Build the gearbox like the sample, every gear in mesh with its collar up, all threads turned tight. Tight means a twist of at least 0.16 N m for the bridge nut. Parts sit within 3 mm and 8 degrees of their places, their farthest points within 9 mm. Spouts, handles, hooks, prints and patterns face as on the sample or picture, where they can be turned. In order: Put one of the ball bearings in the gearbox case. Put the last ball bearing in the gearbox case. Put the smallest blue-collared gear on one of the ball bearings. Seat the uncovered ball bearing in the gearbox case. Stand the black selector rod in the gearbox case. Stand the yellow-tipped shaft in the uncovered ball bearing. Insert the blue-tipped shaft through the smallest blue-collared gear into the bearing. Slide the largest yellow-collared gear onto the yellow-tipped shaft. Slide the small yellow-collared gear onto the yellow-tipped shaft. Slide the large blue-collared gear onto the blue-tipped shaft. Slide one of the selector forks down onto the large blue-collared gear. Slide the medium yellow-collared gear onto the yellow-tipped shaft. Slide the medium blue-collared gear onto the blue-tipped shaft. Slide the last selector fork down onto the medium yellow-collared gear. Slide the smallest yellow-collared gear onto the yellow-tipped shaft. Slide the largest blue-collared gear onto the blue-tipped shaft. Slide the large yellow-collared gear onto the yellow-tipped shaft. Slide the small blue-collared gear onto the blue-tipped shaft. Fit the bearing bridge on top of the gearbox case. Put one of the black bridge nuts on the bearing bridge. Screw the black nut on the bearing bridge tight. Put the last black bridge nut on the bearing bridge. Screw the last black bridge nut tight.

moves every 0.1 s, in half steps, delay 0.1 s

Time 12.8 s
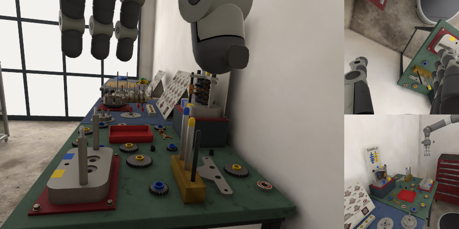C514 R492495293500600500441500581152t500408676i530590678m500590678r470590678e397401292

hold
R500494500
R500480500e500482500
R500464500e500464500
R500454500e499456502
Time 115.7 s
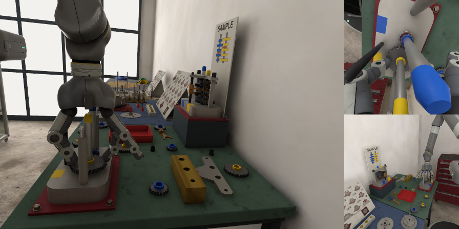C514 R458555356501600500592499539051t500463676i530608670m500537678r470607671e427391359

hold
R500500500r500499500
R500498500t500508498i500504497m500484496r500504497
Rt500500499i500511492m500496499r500510493
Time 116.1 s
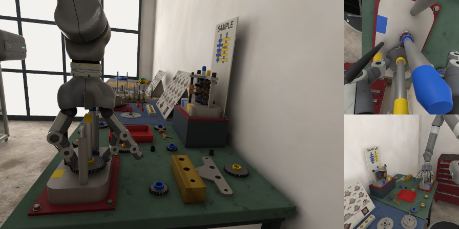C514 R458555356501600500592499539051t500463676i530608670m500538678r470606671e427391359

R500496500t500494500m500504500r500517487
Rt500493500i500508493m500505500r500512491
R498494500i500506495m500506500r500509492
R498484500m500503500r500505496
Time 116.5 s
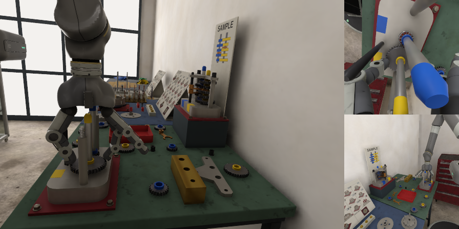C514 R458554356501600500592499539058t500458675i530617664m500540678r470621660e427391359

R500466502
R500436500i500505496r500504496
R500410500i500504496r500503497
R497400506500504500500i500503497
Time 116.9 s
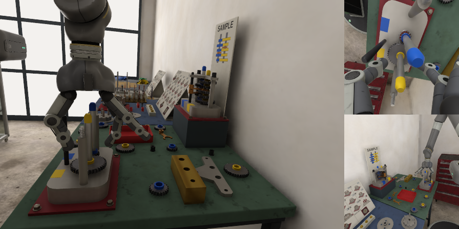C514 R458543356502600500592499539062t500456676i530622659m500542678r470623659e420385360

R496408518502508502500t500504500m500496500
R493436537502518502500t500506500m500494500
R488470559502530500500t500504500i500502498m500494499r500502498
R483500585500542500500i500503497m500497500r500503497
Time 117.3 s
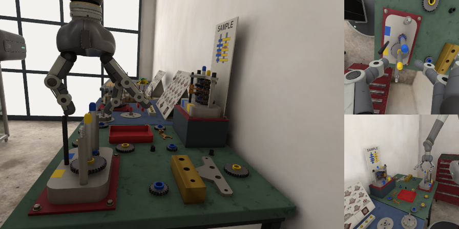C514 R456526362502600500596498529056t500459676i530621660m500538678r470622660e403374367

R481516600500550500500t500505500m500495500r500503497
R479522600502550500500
R478522594502548500500m500496500
R477520588500546500500t500502500m500497500
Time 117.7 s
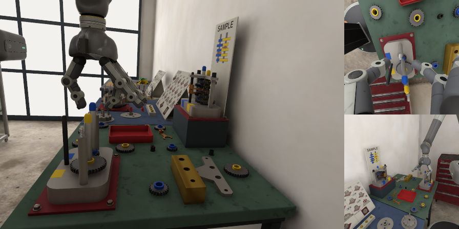C514 R452530384502600500600498493047t500463676i530621661m500533678r470621660e405373378

R473520585500546500500t500507499i500501499m500489498r500501499
R471520583502546498500t500501500i500504496m500499500r500504497
R468520578502544498500t500506499i500502498m500492498r500502498
R464520576500544500500t500499500i500505496m500505501r500505496
